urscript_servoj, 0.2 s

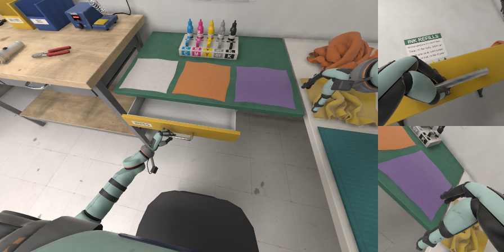R joints 123 96 -106 125 -126 65 -135, 520 -291 941, 0 0 -100, 100 0 0, 81, tips 13 -8 104, 18 86 105, 3 86 106. L joints -7 25 -14 110 -38 21 69, 431 152 716, 57 -66 -49, -64 1 -77, 0, tips 13 -36 103, 18 -42 105, 4 -35 101. Torso joints 151. Base. Head 10 46. Camera 199 14 1243, 48 12 -87, 17 -98 -4
servoj([2.1381, 1.6671, -1.8581, 2.1821, -2.2066, 1.1343, -2.3475]) # right
rq_move(0) # right
set_thumb([0.013, -0.008, 0.104]) # right
set_index([0.018, 0.086, 0.105]) # right
set_middle([0.003, 0.086, 0.106]) # right
servoj([-0.1213, 0.4343, -0.2453, 1.9239, -0.6591, 0.3618, 1.2111]) # left
rq_move(255) # left
set_thumb([0.013, -0.036, 0.103]) # left
set_index([0.018, -0.042, 0.105]) # left
set_middle([0.004, -0.035, 0.101]) # left
set_torso([0.151])
set_base([0.000, 0.000, 0.0000])
set_head([0.1751, 0.8018])

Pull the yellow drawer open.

servoj([2.1378, 1.6682, -1.8584, 2.1842, -2.2083, 1.1344, -2.3462]) # right
set_index([0.018, 0.086, 0.106]) # right
set_middle([0.003, 0.086, 0.105]) # right
servoj([-0.1733, 0.4372, -0.2412, 1.9605, -0.6607, 0.3820, 1.1915]) # left
set_thumb([0.018, -0.065, 0.085]) # left
set_index([0.014, -0.016, 0.089]) # left
set_middle([0.005, -0.031, 0.099]) # left
